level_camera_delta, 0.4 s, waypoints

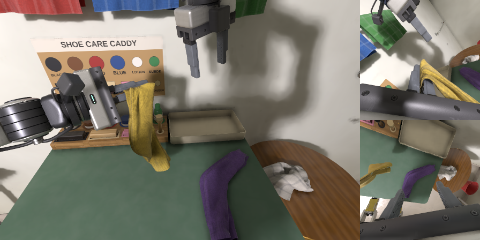R 65 129 390, 17 98 11, 79 -20 57, 70. L -82 167 353, 81 0 58, 34 82 -47, 4. Base. Head -8 36. Camera 1262, 0 59 81, 100 0 0

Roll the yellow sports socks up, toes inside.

R500500500500500501500 L500500500499500500499 B500500500 E500500
